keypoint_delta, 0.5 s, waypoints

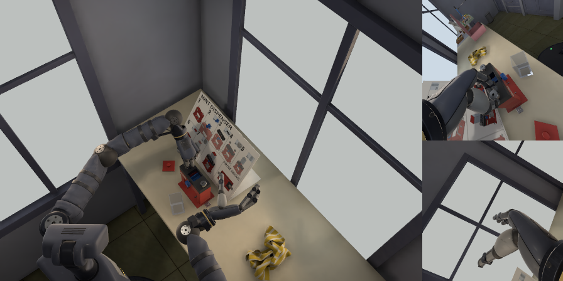R 86 1134 568, 31 -23 92, 95 0 -32, 96, tips 15 -12 123, 21 106 124, 4 106 125, -13 107 122, -28 104 102. L -109 1514 853, 1 100 0, -54 1 84, 18, tips 14 -30 124, 24 -63 125, 6 -63 125, -10 -42 56, -22 -42 51. Base. Camera 1686, 0 84 54, 100 0 0

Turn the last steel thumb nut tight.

R499500499501499500501499500 L500500498482500498516500504t501505499i500494500m500495500r500500500l500500500 B500500500
